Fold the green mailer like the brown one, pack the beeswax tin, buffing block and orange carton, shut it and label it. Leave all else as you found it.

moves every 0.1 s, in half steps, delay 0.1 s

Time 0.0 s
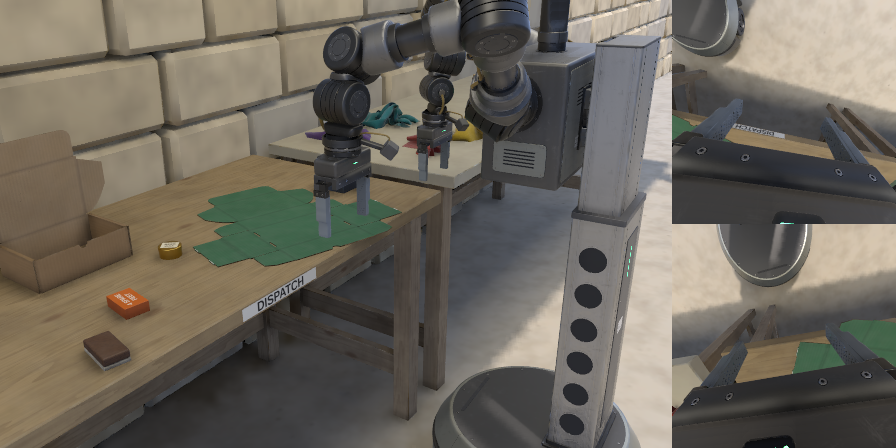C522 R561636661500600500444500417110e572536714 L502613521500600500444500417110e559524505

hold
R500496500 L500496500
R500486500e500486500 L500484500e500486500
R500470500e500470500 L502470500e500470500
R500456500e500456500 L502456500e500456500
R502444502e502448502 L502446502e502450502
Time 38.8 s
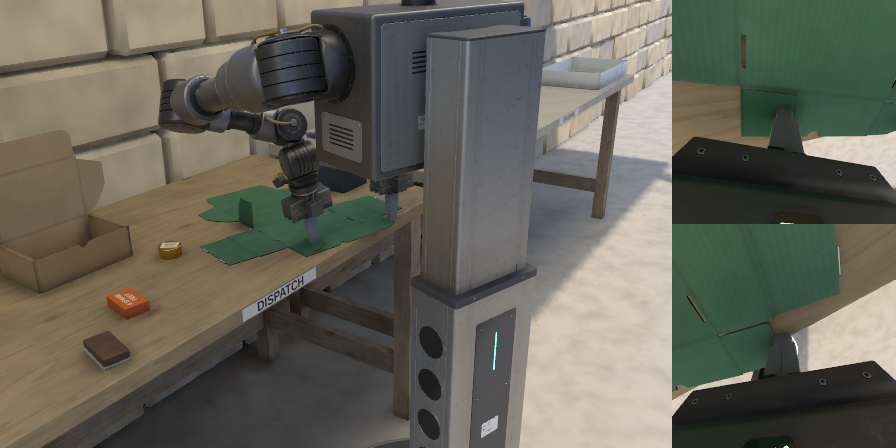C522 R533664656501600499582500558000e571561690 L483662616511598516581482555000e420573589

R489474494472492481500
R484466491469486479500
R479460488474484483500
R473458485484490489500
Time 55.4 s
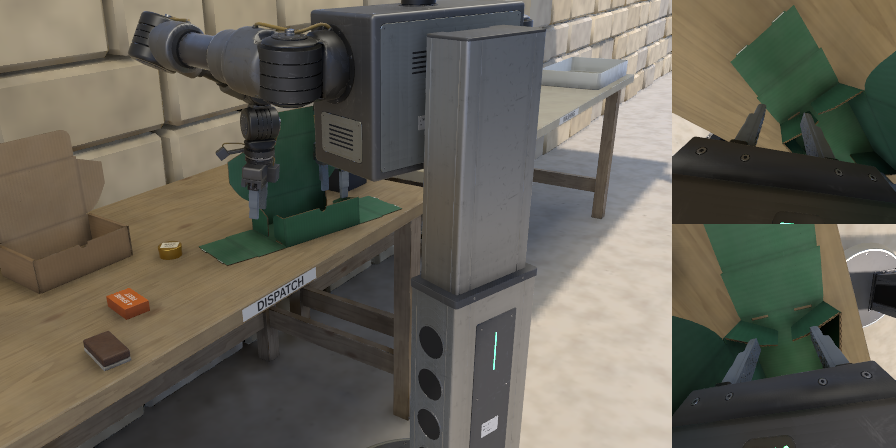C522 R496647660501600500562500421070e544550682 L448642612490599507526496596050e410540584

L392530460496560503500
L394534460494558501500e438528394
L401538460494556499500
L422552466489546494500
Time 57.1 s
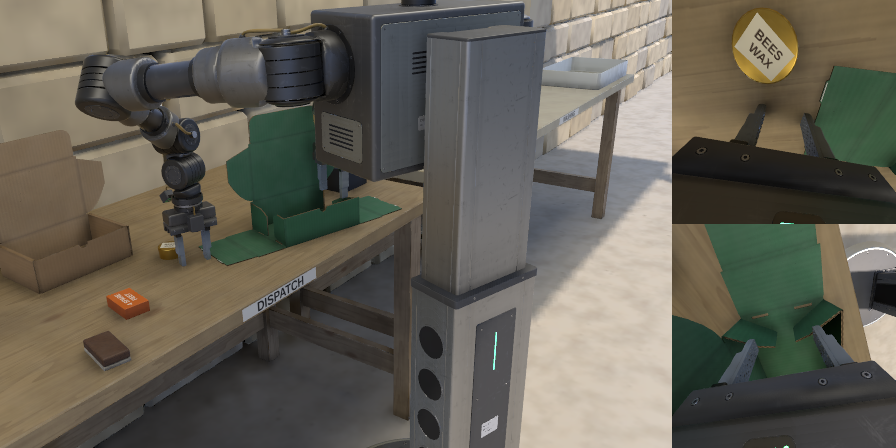C522 R495647660500600500562500421077e544550682 L415665597501600498583500555050e393556556

R500520502498500500500
hold
hold
L510504510
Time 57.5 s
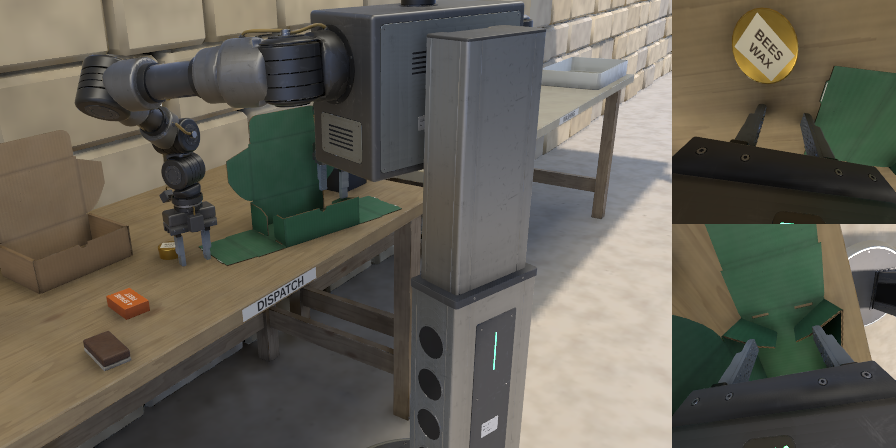C522 R495647660500600500562501421077e544550682 L415665597501600498583500555050e393556556

L520504519500498500500
L520504519
hold
hold
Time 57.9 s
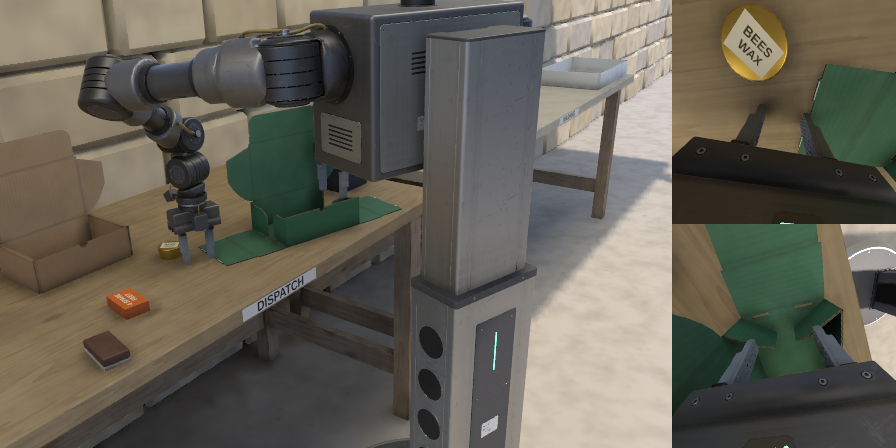C522 R495647660500600501562501421077e544550682 L417664598501600498583501556048e394557558

L506502509
L506498509507500503500
L506490509516500509500
L508480511525498515500
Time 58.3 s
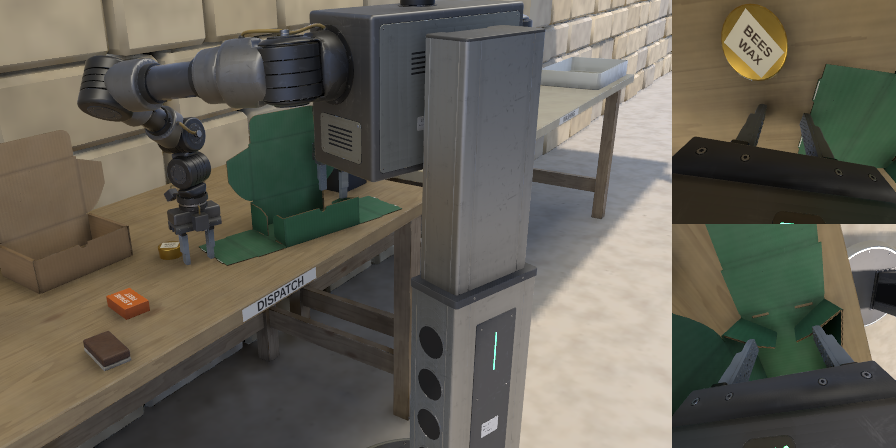C522 R495647660500600501562501421077e544550682 L417664599499600500582501557048e394557558

L512472510530494519500
L519464513528488517500
L523458516523484514500
L529456521
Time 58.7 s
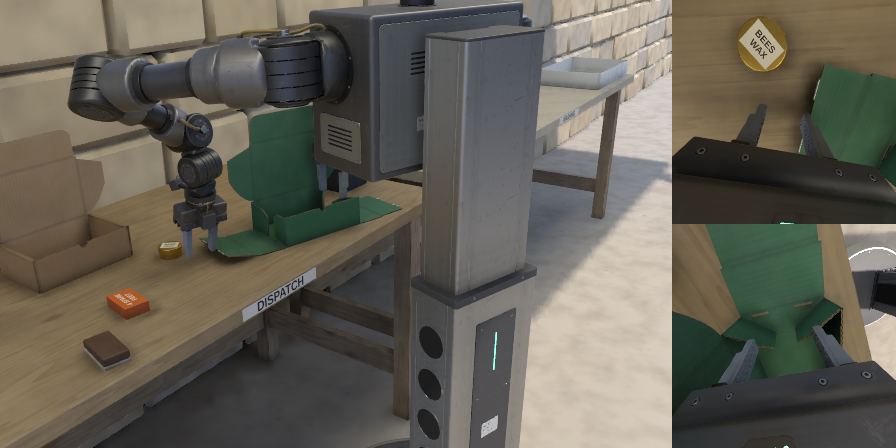C522 R495647660500600501562501421077e544550682 L419657599484597519578501563048e392555553

L532458526504496499500
L532464530497500494500
L532474530495504493500
L527496525503506483500
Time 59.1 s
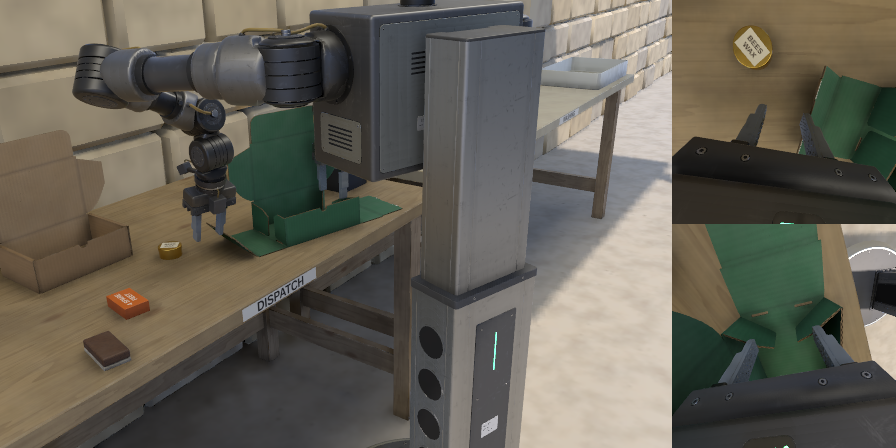C522 R495647660500600500562501422077e544550682 L424649603485597518577500564048e394550558

L520518520511506473500e482520449
L513532516521502469500e474534421
L513528516524500469500e480540418
L520508519524500469500
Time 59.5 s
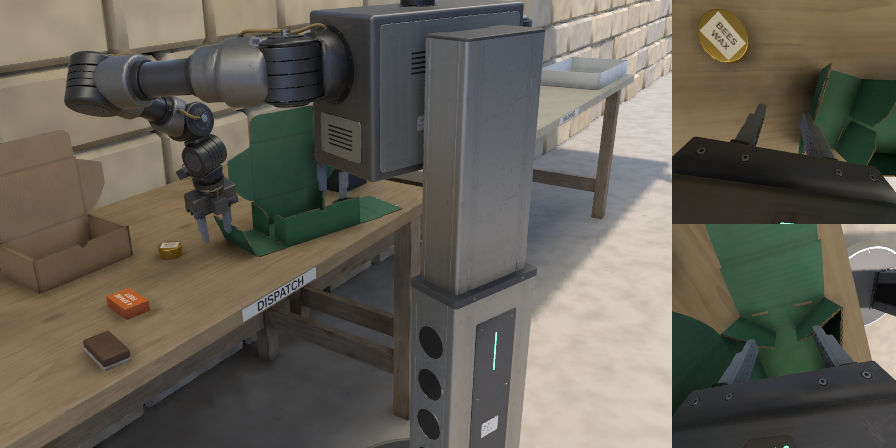C522 R495647660500600500562500422077e544550682 L427653606501596528577482561049e391553550

L527482525523500471500
L535468532520500476500
L542466537517500480500
L549468541511500486500
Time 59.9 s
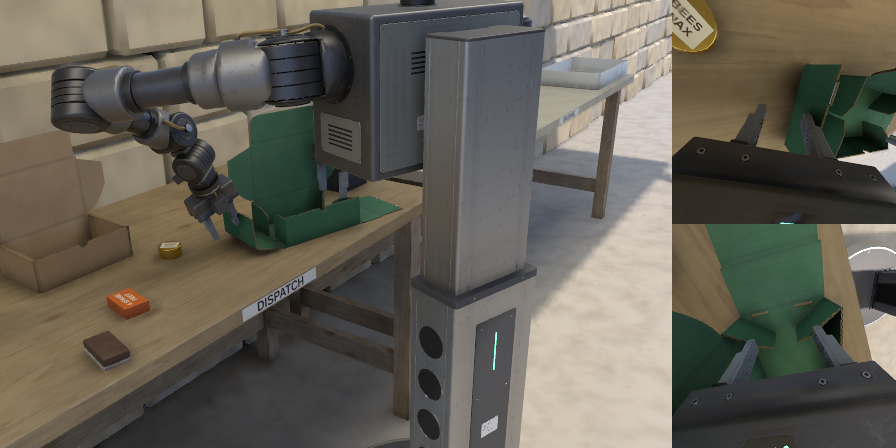C522 R495647660500600500562500422077e544550682 L433650611518589541572459556049e388558538

L554472546508500488500
L559480550504502491500
L561490551503500495500
L566496554498500502500e526498589
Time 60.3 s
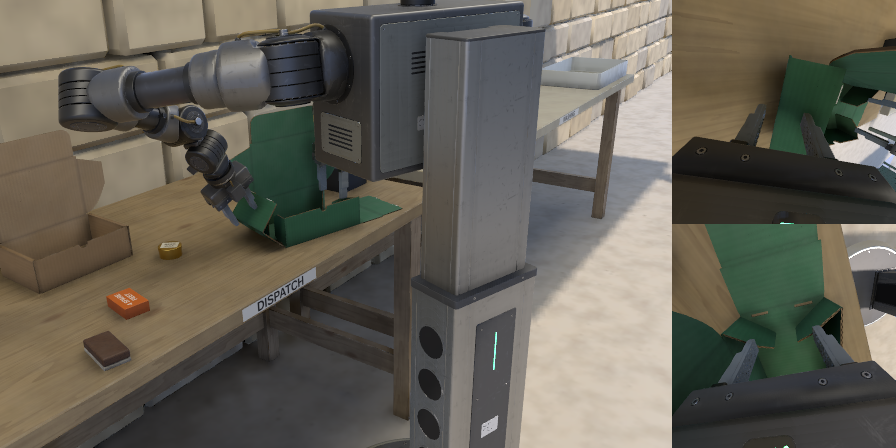C522 R495647660500600500562500422077e544550682 L446644621525585546568450554050e390559546

L566500554494500509500
L556508546485500517500
L539516535480500524500
L517518523478500535500
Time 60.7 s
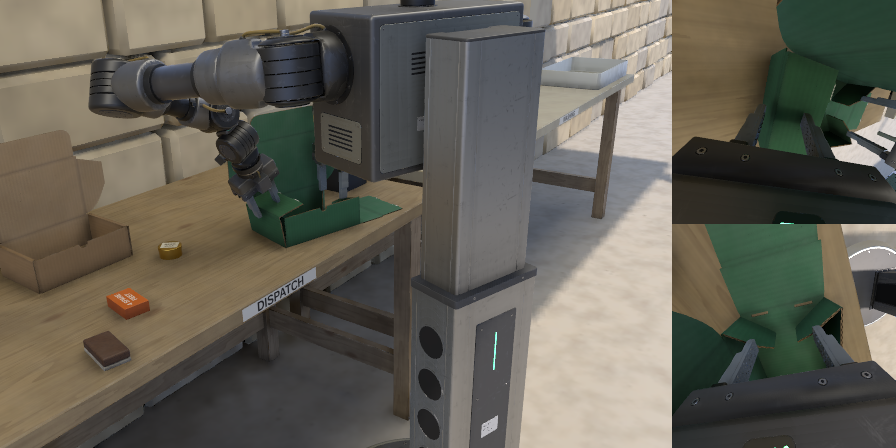C522 R495647660500600500562500422077e544550682 L456644629518589541572459557050e396558562

L498518519482498542500
L486518521486496545500
L479522527493496546500
L476532525499496539500
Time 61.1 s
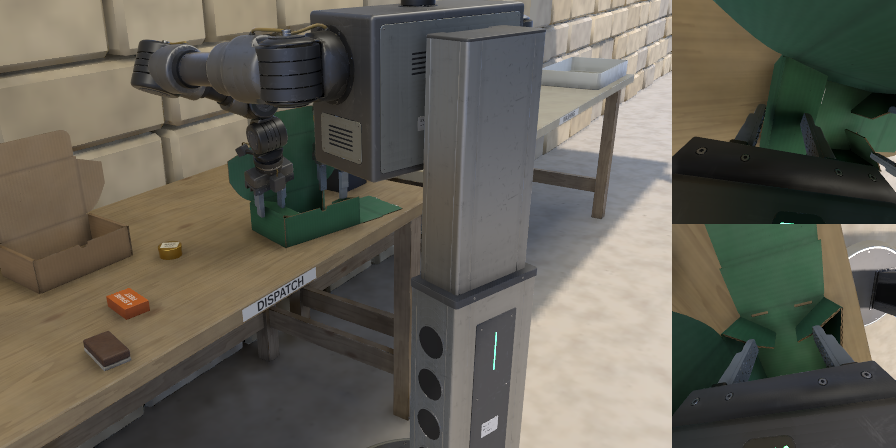C522 R495647660500600500562500421077e544550682 L456647632492595531578487561050e411553585

L478544521504498530500
L471548510503498518500e526528517
L467542500
L473530497
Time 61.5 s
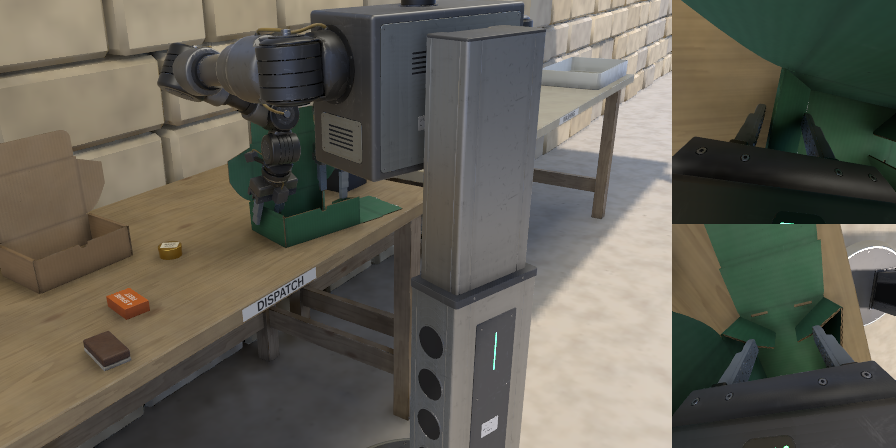C522 R495647660500600500562500421077e544550682 L452655635475591533579500562050e422556595

L485520497498500500460
L494510499498500500460
L496504499498500500460
L494498499498500500460
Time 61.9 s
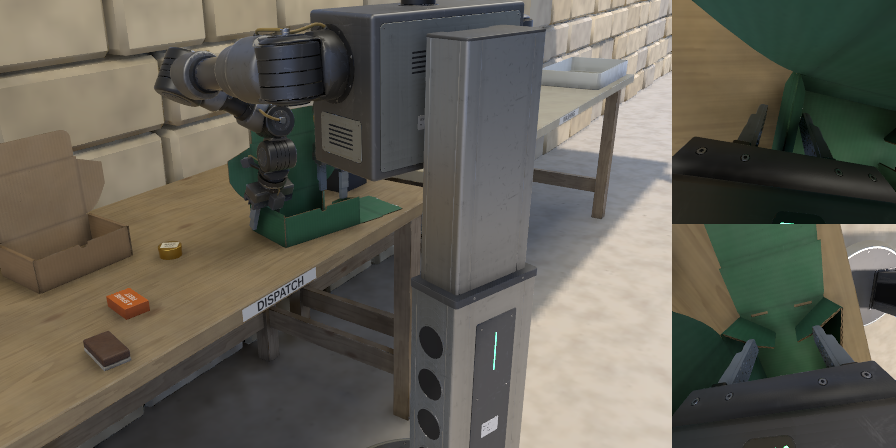C522 R495647660500600500562500422077e544550682 L451658635475591533579499562039e421558593

L489494498498500500469
hold
hold
hold
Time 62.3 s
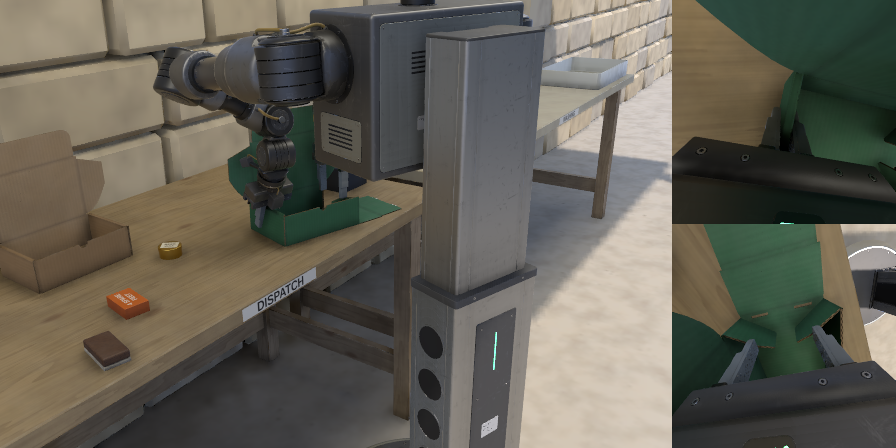C522 R495647660500600500562500421076e544550682 L450657635475591532579500562010e421558593

hold
hold
hold
hold
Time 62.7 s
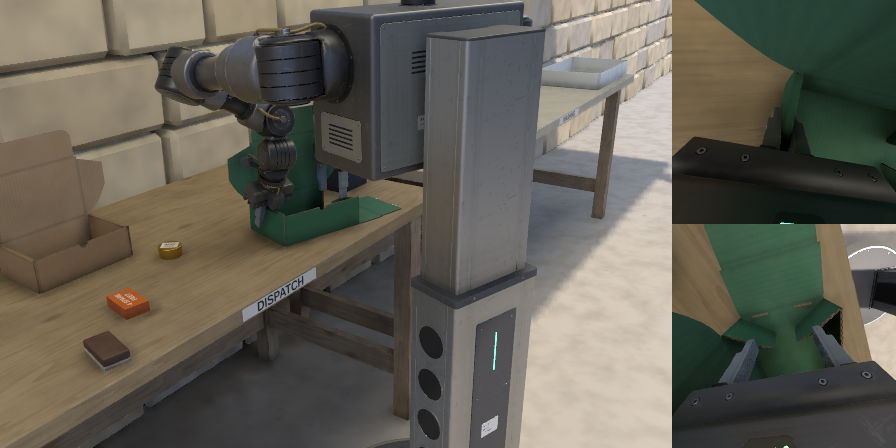C522 R495647660500600500562500421076e544550682 L450657635474591532578501562009e421558594

L493508497497500505511
L491520496492500510500
L489530494488500513500
L489534494489500514500
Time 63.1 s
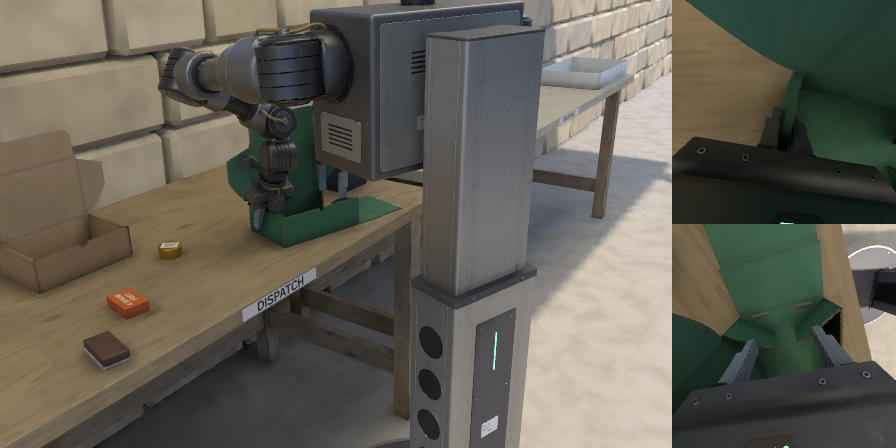C522 R494647660500600500562500421077e544550682 L449659634471591529579505562020e422558595

L493532497492500510500
L496538499
L496540499
L494542501
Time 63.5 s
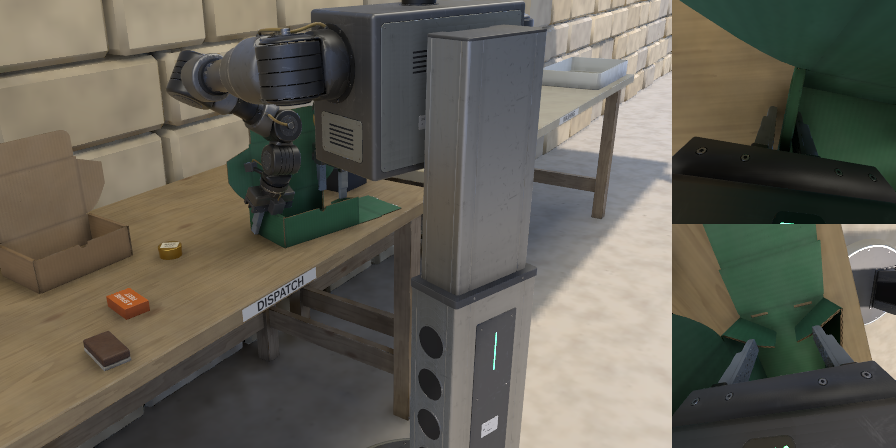C522 R495647660499600500562500421077e544550682 L449662633469592525579510561020e426561597

L492536502
L493530504506498509512
L495514507508498509500
L500498510511498506500
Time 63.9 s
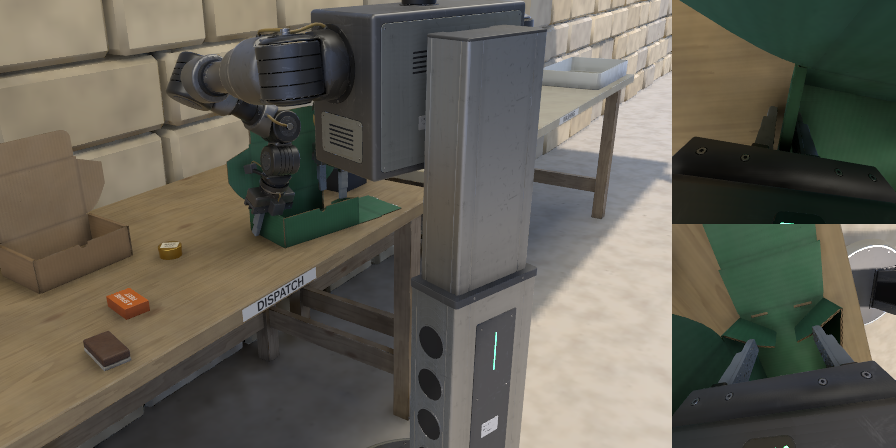C522 R495647660499600500562500421077e544550682 L449662633470593523579511560030e426561597

L505494513516498497500
L509494515520498490500
L506496511515498491500
hold
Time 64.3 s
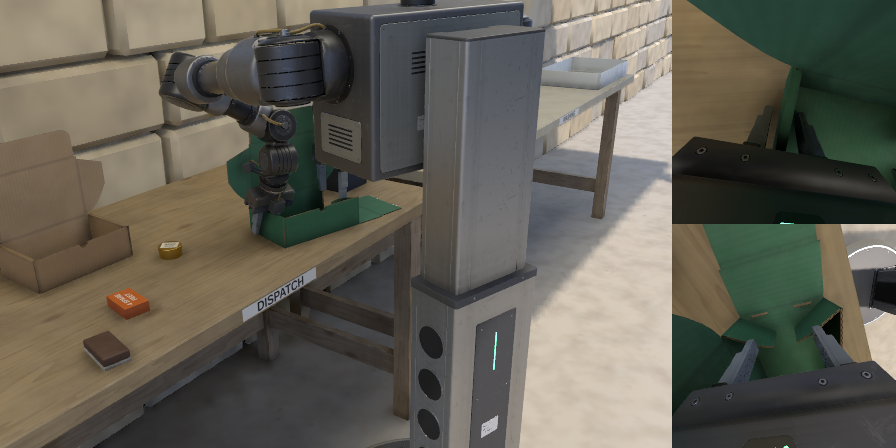C522 R495647660500600500562500421076e544550682 L450661635475592530579501562032e423561594

hold
hold
hold
hold
hold
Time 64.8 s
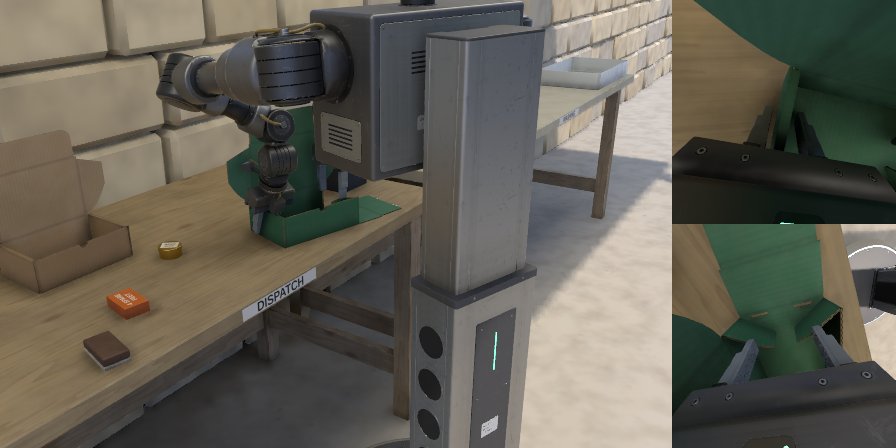C522 R495647660500600500562500421076e544550682 L450661635475591532579500562032e421561593

L499504504
hold
L499504504
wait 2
R505506505500498500500 L494502501500500500468
R507492507502494500473 L492502500
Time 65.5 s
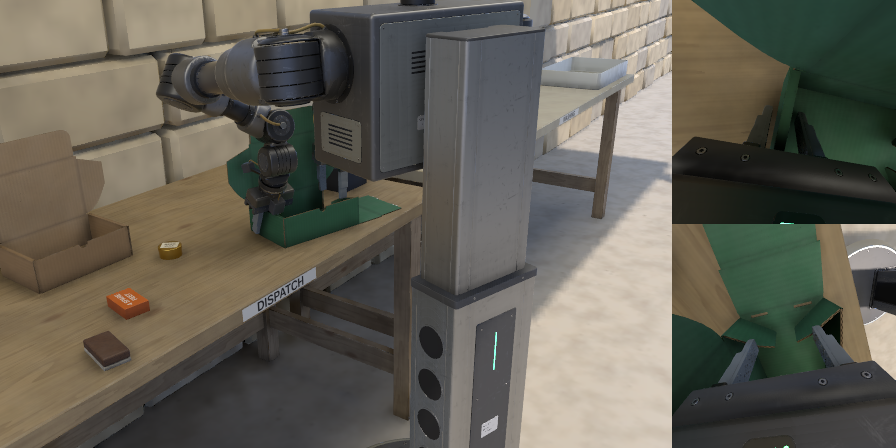C522 R495647660500600500562500421076e544550682 L450661635475591532579500562032e421561593

R517476513504478499500
R524466520506460499500
R536472530510436498500
R545488540512420498500 L500502498
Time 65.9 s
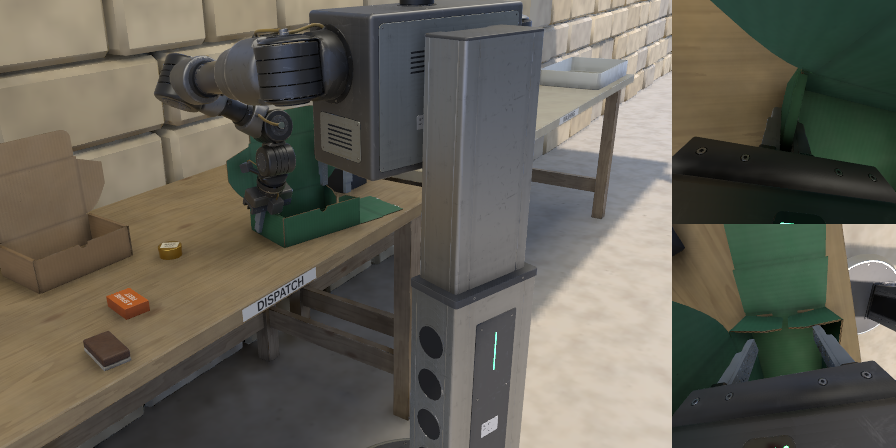C522 R497643662500600502572502431077e546546684 L449661635475592532579500562010e421561593

R552502547512412498500e542472516 L500510500
R555506550512412498500e555478520 L498518500
R561512553510416498500e567490521
R569520562508422498500e586500524 L498520500
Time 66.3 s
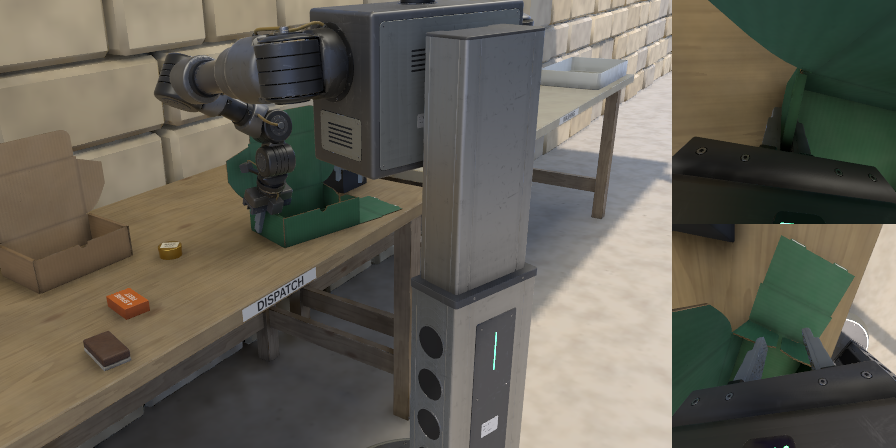C522 R507641671498600510598504483049e555540687 L449661635475592532579500562009e421561592

R577526570504430497500e596502522
R584530573501436496500e610518519
R586534573499440496500e613532515
R581540570497442494500e605538508
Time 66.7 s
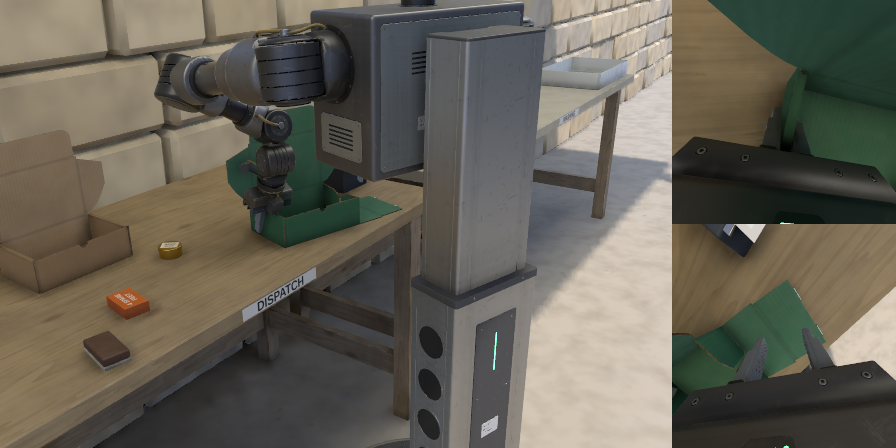C522 R523646684494599511595502533049e574541692 L449661635475592532579500562009e420561593

R568552558492450491500e567544501 Le505506503
R550564539487462488500
R529568521486476489500
R512562508487486488500
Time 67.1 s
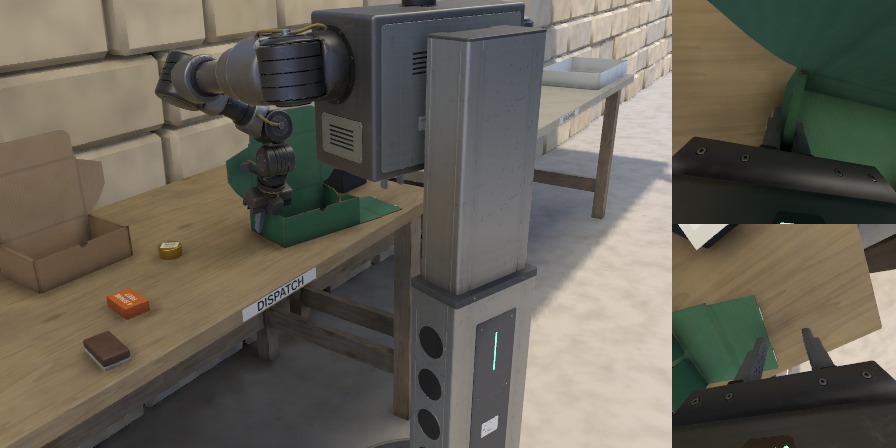C522 R537656695496600504578500562049e588550692 L449661635475592532579500562009e421560593

R500542502493494493500
R498522500497498496500
R498510502
R498506502
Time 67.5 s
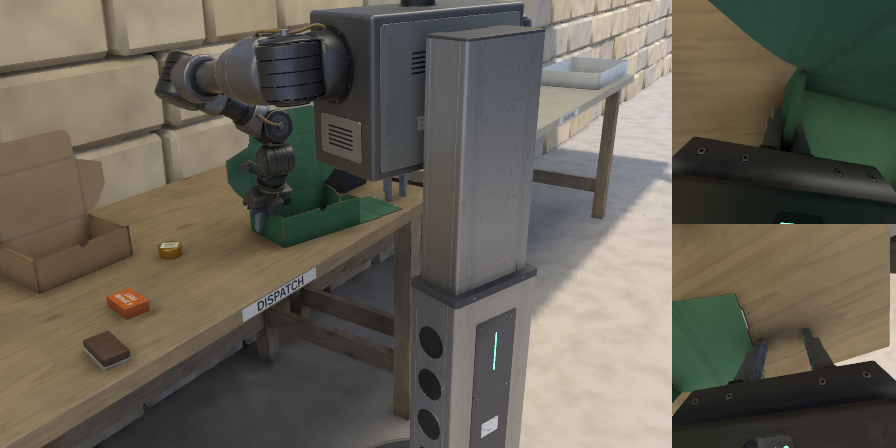C522 R539665696502600498574500567049e584555692 L449661635475592532579500562009e421560593

hold
hold
R490506492
R482506481500502500500
R482506481
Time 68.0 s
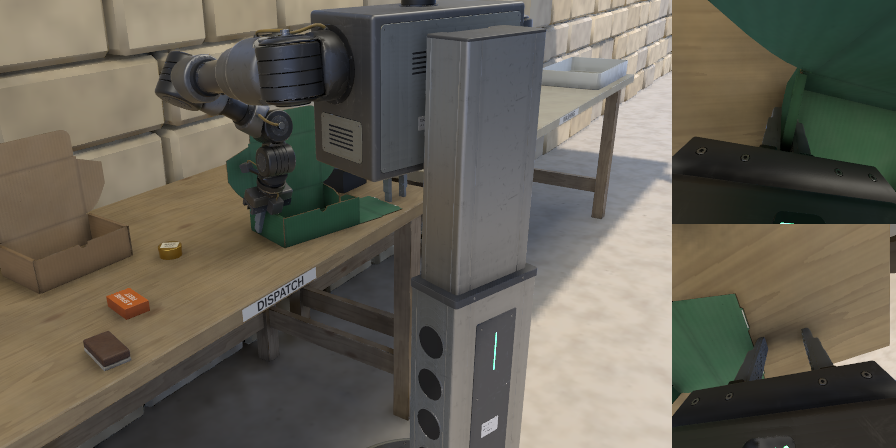C522 R539664695502600499574500567048e584555692 L449661635475592532579500562009e421560593

R487506488
hold
R493504495
R493500495503500506500
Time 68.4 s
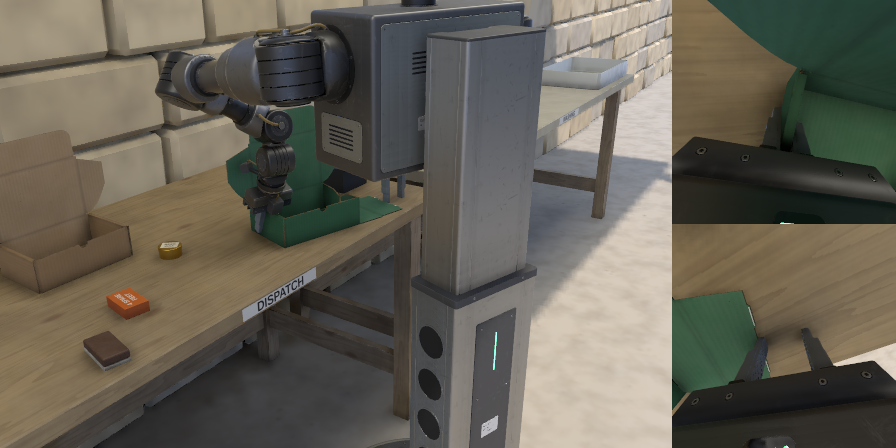C522 R538664694501600499575500566048e583556692 L449661635475592532579500562009e421560593

R491492494513500512500
R491482494520502519500
R488472490525506524500
R483462487525512524500
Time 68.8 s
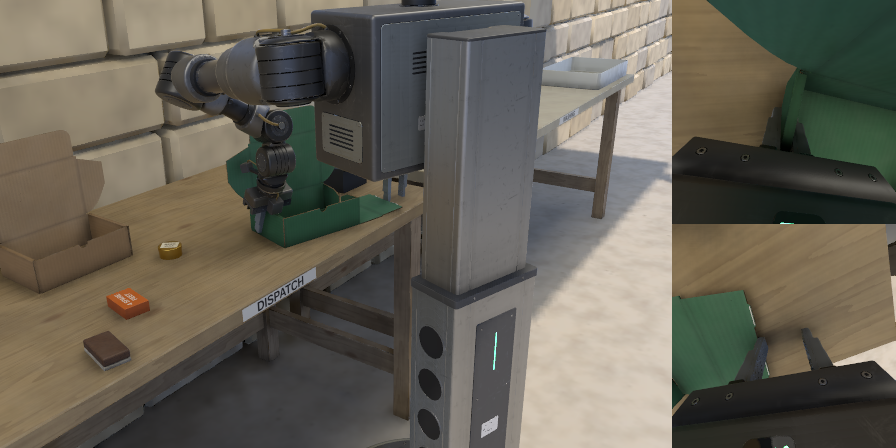C522 R538662693494599509576499565048e588555692 L449661635475592532579500561009e421560593

R476456482520516520500
R469456479
R465460478501504504500e476472505
R461464477493498497500
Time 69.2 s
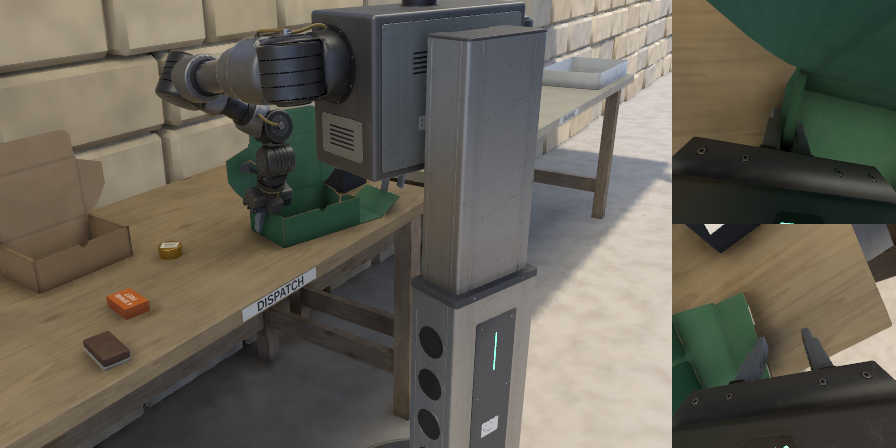C522 R535654691485596522581499558048e594553692 L449661635475592532579501561009e421560593

R460474475489496498500
R465498478483494507500
R473520485477496519500
R482530491475498527500
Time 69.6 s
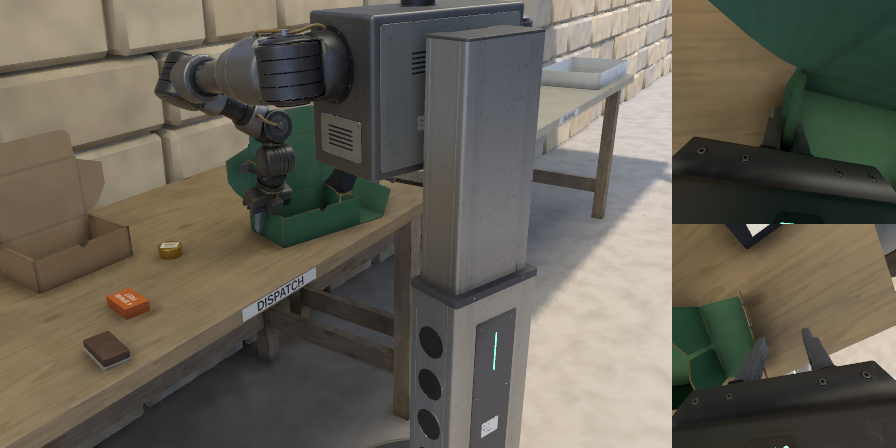C522 R529650686483598514579506561049e590548692 L449661635475592532579500561009e421560593

R482528491476498531500
R477508486478500531500
R469484479479500529500
R460468475480500524500
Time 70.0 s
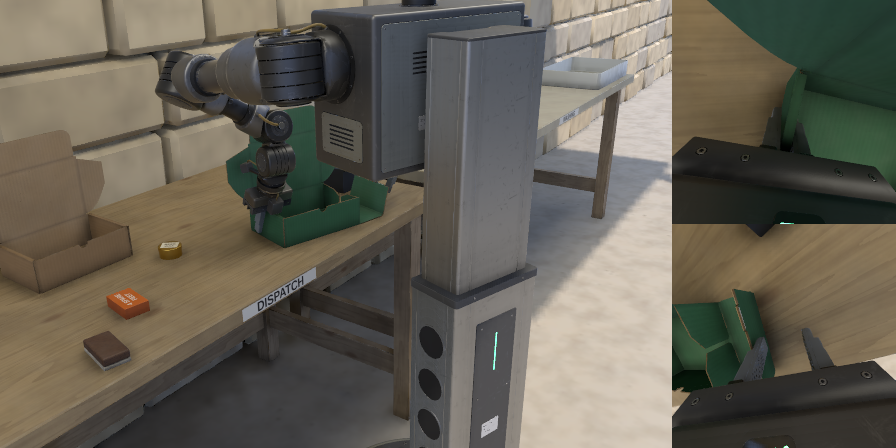C522 R526653684463593498575531558049e602555691 L449661635475592532579500561009e421560593

R455466468484500522500
R448468463487500517500
R443472460492500510500e473498505
R439482457493500505500e455498509
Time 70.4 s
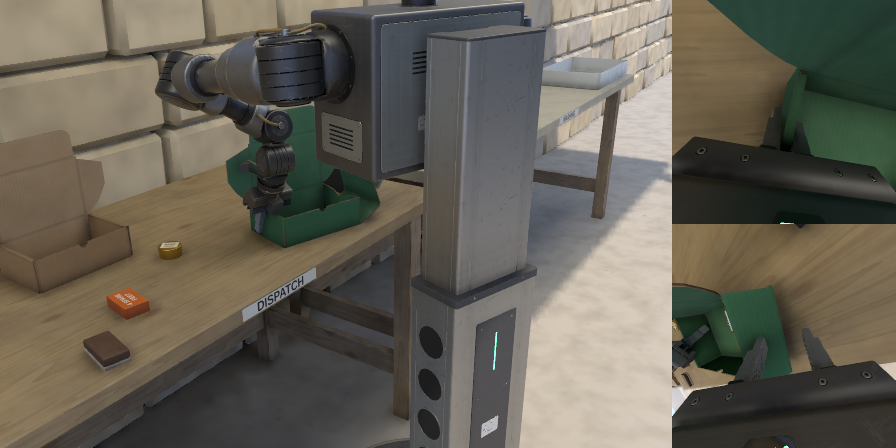C522 R517646677451586488570547554049e606556690 L449661635475592532579500561009e421560593

R436490453496500503500e445502509
R431496450502500498500e424504509
R431500450506500491500e402500507
R441508459513500481500e385490504
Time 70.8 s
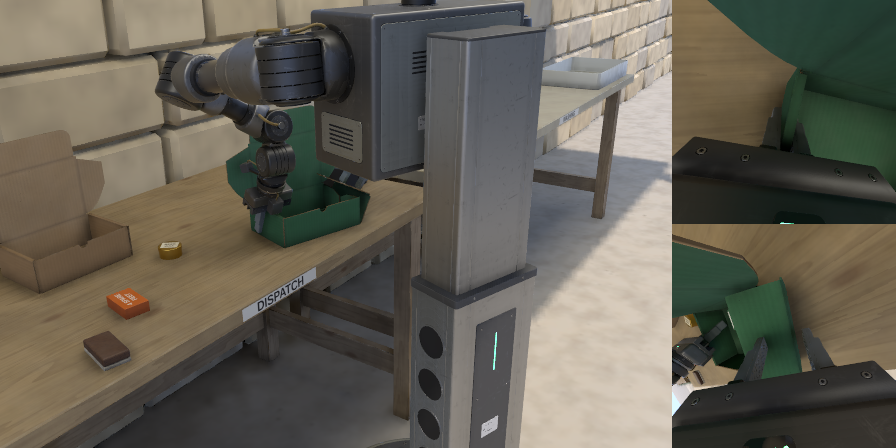C522 R504644667450586488570548554049e595556691 L449661635475592532579500561009e421560593

R458516472520500476500e373482494
R473518489527500472500
R483518505533502473500
R483518520540504476500
